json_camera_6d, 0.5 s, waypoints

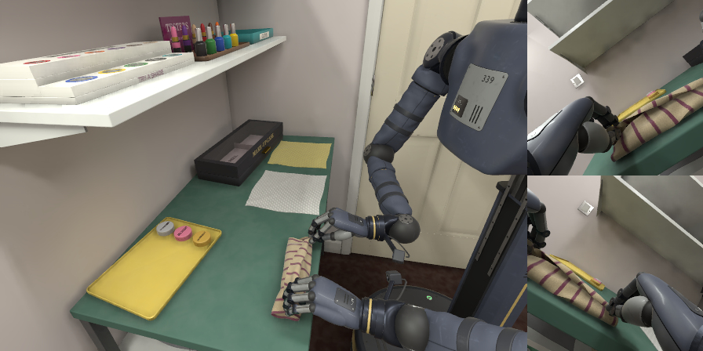R 136 171 748, -72 54 44, -67 -70 -23, 0, tips 13 48 124, 22 51 126, 3 53 125, -13 47 121, -28 49 109. L 67 263 593, -66 45 60, 65 74 17, 0, tips 15 -51 122, 21 -62 125, 4 -60 124, -13 -58 121, -28 -60 109. Base. Camera 1021, -6 -86 -50
{"right": {"position": [0.136, 0.171, 0.748], "rotation": [-0.186, 0.459, -0.869, -0.672, -0.704, -0.228], "gripper": 0.000, "thumb": [0.013, 0.048, 0.124], "index": [0.022, 0.051, 0.126], "middle": [0.003, 0.053, 0.125], "ring": [-0.013, 0.047, 0.121], "little": [-0.028, 0.049, 0.109]}, "left": {"position": [0.067, 0.263, 0.593], "rotation": [0.368, -0.505, 0.780, 0.653, 0.738, 0.170], "gripper": 0.000, "thumb": [0.015, -0.051, 0.122], "index": [0.021, -0.062, 0.125], "middle": [0.004, -0.060, 0.124], "ring": [-0.013, -0.058, 0.121], "little": [-0.028, -0.060, 0.109]}, "base": [0.000, 0.000, 0.000]}

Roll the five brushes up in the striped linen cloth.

{"right": {"position": [0.137, 0.171, 0.748], "rotation": [-0.186, 0.459, -0.868, -0.671, -0.705, -0.229], "gripper": 0.000, "thumb": [0.019, 0.079, 0.108], "index": [0.019, 0.031, 0.117], "middle": [0.004, 0.043, 0.120], "ring": [-0.013, 0.048, 0.122], "little": [-0.028, 0.049, 0.109]}, "left": {"position": [0.067, 0.264, 0.593], "rotation": [0.368, -0.506, 0.780, 0.654, 0.737, 0.169], "gripper": 0.000, "thumb": [0.019, -0.073, 0.109], "index": [0.020, -0.047, 0.120], "middle": [0.005, -0.054, 0.122], "ring": [-0.013, -0.058, 0.121], "little": [-0.027, -0.060, 0.109]}, "base": [0.000, 0.000, 0.001]}
